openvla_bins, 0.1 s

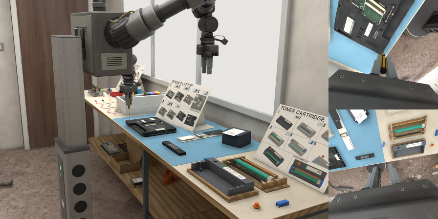R 195 -176 1617, 0 97 24, 48 21 -85, 30. L -226 -40 2255, 0 97 24, -72 17 -67, 14. Base. Camera 1457, 0 -97 -24

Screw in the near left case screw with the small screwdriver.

128 128 128 128 128 128 69 128 128 128 128 85 117 0 128 128 128
